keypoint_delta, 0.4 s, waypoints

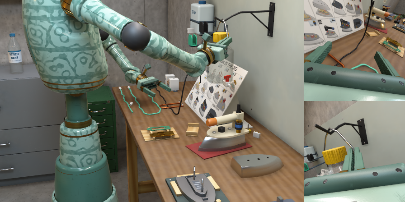R 295 275 1555, 71 -33 63, 66 1 -75, 4. L 37 598 1923, 71 26 -65, -68 -1 -74, 110. Base. Camera 691, -1 32 95, 100 2 0

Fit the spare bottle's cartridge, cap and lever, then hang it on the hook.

R499506497503503499497503505 L501500499 B500500500
